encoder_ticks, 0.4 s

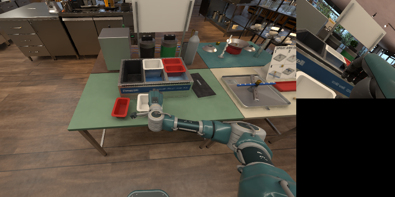R joints 50 35 -83 111 -21 -77 90, 586 -40 217, 61 -4 -79, 79 -3 61, 36, tips 15 21 124, 21 72 126, 4 73 125, -12 72 121, -27 75 109. Torso joints 804. Base. Head -2 49. Camera 128 -3 743, 66 -2 -75, -3 -100 0
2622,2451,1101,3307,1808,1173,3074,36,15,21,124,21,72,126,4,73,125,-12,72,121,-27,75,109,804,0,0,2048,2029,2602

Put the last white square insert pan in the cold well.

2622,2451,1101,3306,1809,1174,3074,36,15,21,124,21,72,125,4,73,125,-12,72,121,-27,75,109,804,-18,13,2048,2029,2602
